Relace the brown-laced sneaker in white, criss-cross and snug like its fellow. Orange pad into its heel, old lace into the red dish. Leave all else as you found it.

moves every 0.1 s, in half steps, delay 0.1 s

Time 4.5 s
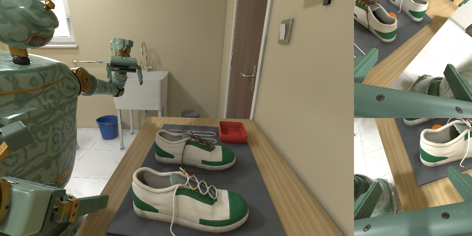C522 R459561315527560575595495470110e393577261 L453536439525559423409487460110e416560519

hold
R497494501e489482490 L497494501
R497480501e472446476 L496480500e492478503
R496462500e463412472 L496462500499500497500e487458504
R496446500501500498500e465396473 L495448502e483440507
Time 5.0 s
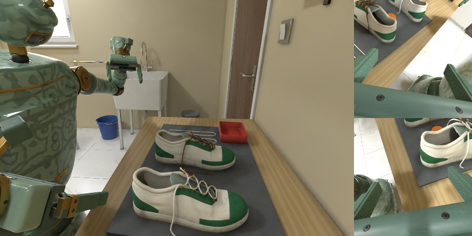C522 R459558315527560575595495470110e390572259 L453533439525559423409486460110e415558519

R497442501e472398476 L497444501e485434508
R500448500e477410484 L500448500e486436506
R500458500e480422490 L500456500e487444504
R500462500e484428492 L500460500e485450503
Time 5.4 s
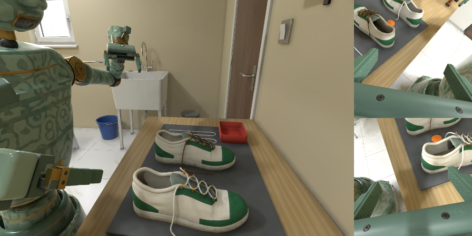C522 R459546315527560575595495470110e383547254 L453521439525559423409487461110e411542521

R500462500e486428493 L500462500e487450504
R501466498e486430493 L503466499e487454503
R501480498e485438494 L503478499501500503500e487466500
R503494499501500503500e490460497 L502492501e494484499
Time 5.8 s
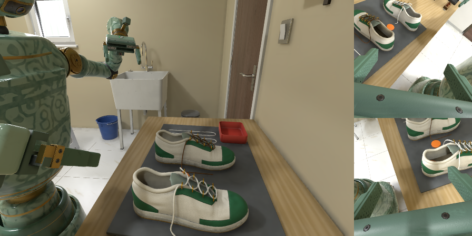C522 R459539315527560575595494470110e380533252 L453515439525559423409487461110e408533522

Re496484498 L502500501e497498501
Le499502502
hold
hold
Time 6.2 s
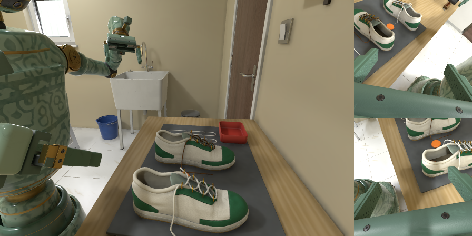C522 R460540315526560575595496470110e380531252 L454515439524559423409486461110e408533522

B500502498
B500508492
B501517483
B503526474
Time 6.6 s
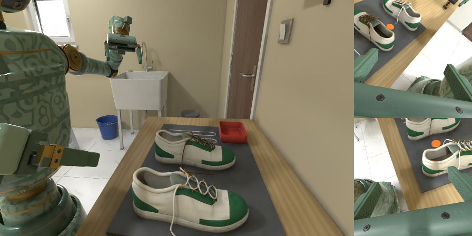C522 R458540316528560575595496468110e377531255 L455515440523559423408486463110e411533524

B504535465
B504543456
R499498502 B505550449
B506556444
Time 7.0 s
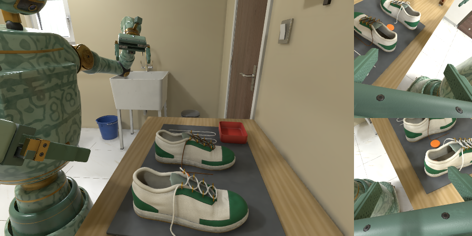C522 R452540321537560571590496457110e365531270 L464515445513559420404486474110e431533533

B507559441
B508561438
B508563436
B508562437
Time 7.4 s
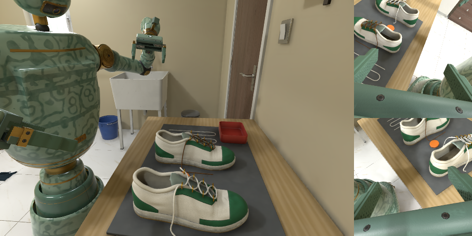C522 R446540331549560563581496441110e350531296 L479515450499559419401486491110e462533543

B507559441
B506555444
B505550449
B505543457
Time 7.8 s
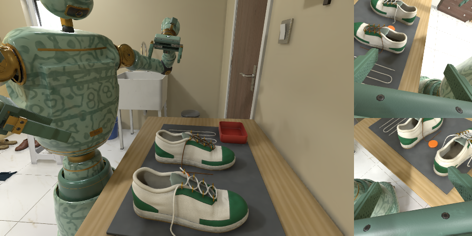C522 R441539341559560554570496429110e341531322 L494515453486559421401486507110e492533547

B504536464
B503527473
B501518482
B500508492
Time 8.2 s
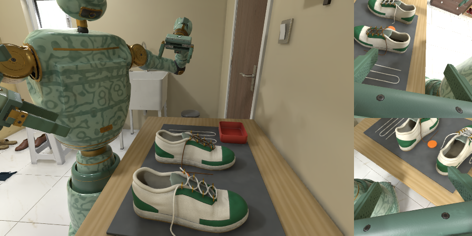C522 R440539346563560549564496423110e338531335 L501515454479559422402486516110e508533547

hold
hold
hold
hold
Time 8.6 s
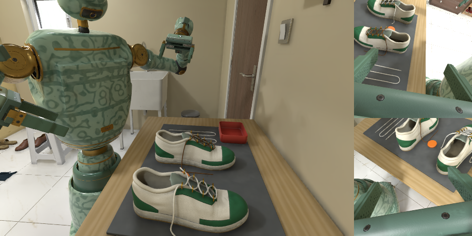C522 R439540346563560549564496423110e338531336 L501515453479559422402486516110e508533547

hold
hold
hold
R503496504503500499500
R509490509508502497500e503502499
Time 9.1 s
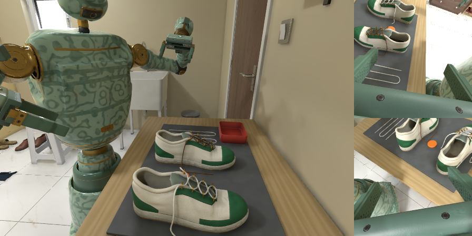C522 R439539346563560549564496423110e338531336 L501515453479559422402486516110e508533547

R520478515517506493500e508504497
R531464523530510491500e513510496
R542450533541512490500e520512492
R551432537553512489500e525512490
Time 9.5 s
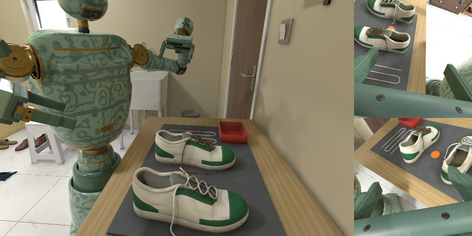C522 R445533351569546556559508420110e341533335 L501515453479559422402486516110e508533547

R554416539565514488500e532514490
R556404540576514492500e535514489
R559390539589512497500e546512485
R562380532600506502500e549508483
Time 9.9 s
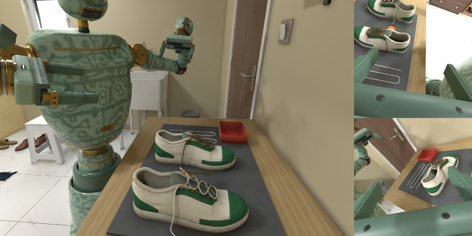C522 R457513359576511564553546429110e349535332 L501515453479559422402486516110e508533547

R561380525609502511500e557504482
R562384516615498521500e561498482
R567394510620494528500e566490482
R572414504620490537500e567482483
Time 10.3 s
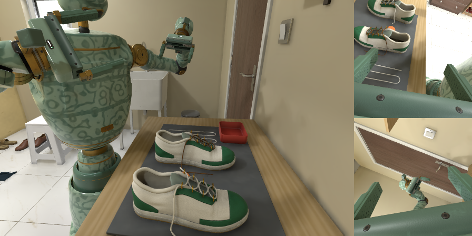C522 R471490363577471558543589488110e362534328 L501515453479559422402486516110e508533547

R580436501619486548500e571474485
R588462505619484557500e571464485
R589490510612486562500
R587520518603492566500
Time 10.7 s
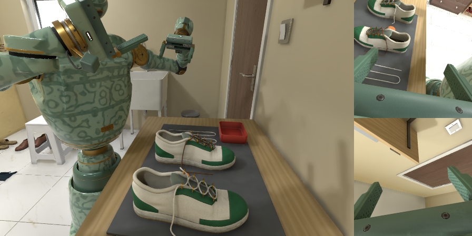C522 R488481365585463538505577564110e376527325 L501515453479559422402486516110e508533547

R581542522594498571500e556444495
R569562524583504570500e552436500
R553574523573510569500e545434501
R537582519561516565500e540436505
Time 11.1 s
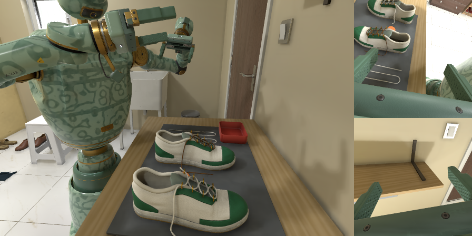C522 R503491370597491522480521596110e388516325 L501515453479559422402486516110e508533547

R524582515550520560500e535440507
R509574509541522552500e528446507
R500568504531522545500e522450509
R496554500522520536500e516458508
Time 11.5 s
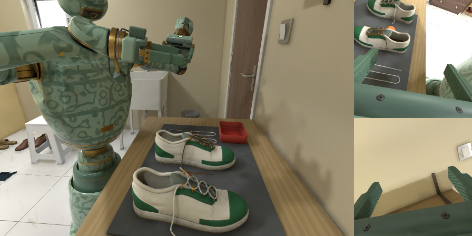C522 R507508372597524510494484599110e394505327 L501515453479559422402486516110e508533547

R492538498515516528500e512464508
R492528498509512518500
R496512498504506509500
R498504499
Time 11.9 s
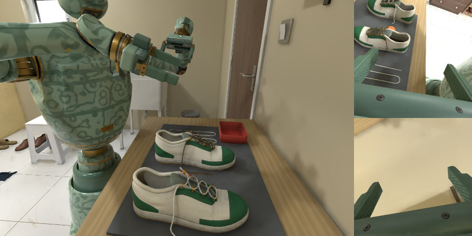C522 R506514372593536504505477597110e395500328 L501515453479559422402486516110e508533547

R500498500499500502500
hold
hold
R504544518501508528500 L535492471494506520485
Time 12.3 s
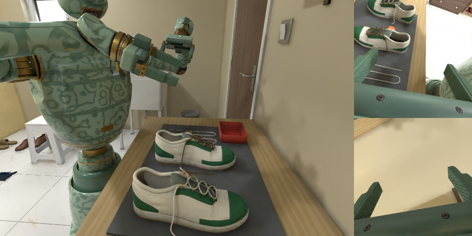C522 R506514372593538504506477597110e396500328 L501515453479559422402486516110e508533547

R508584533504514554497 L566488442487510538472
R503592542502512557500 L575498437489508539500e525450486
R490576537499506545500e555464533 L556508448494506529500e535500457
R480564535497502537500 L535510449496506521500e541538433
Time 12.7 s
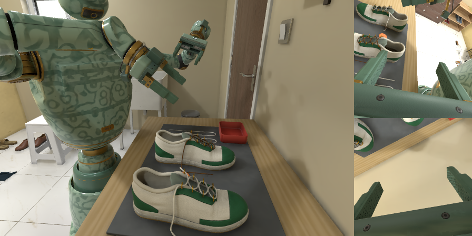C522 R507531379574567498521480596107e409492334 L514515442461547421410464524082e513526544

R479566536496500538500 L530514441499508520488
R473588552496496547500 L532532424502512521500
R462608566495492554500 L529548405507514522489
R451616574491486556500 L519562393514516516500
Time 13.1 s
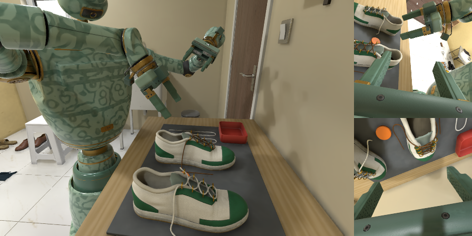C522 R501549389549587496523491597107e421490342 L520521427447542426418451531059e522535524

R448606570491482552500 L507570394520518510489
R465566547495486531500 L499580401523516503500
R484524519498494513500 L498592407526516498488
L503600416531514487500
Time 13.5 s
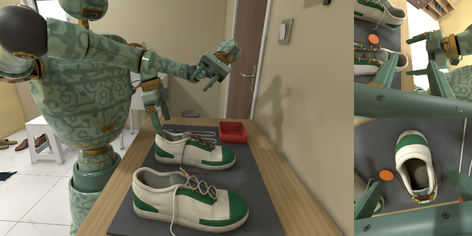C522 R494564399528596495516500599107e430493350 L521535408437549439424443532037e527537505

R498498499500500500497 L514608429536512478486
R500498500 L539612446542508466500
L567606467545506456488
L598582489544502446500
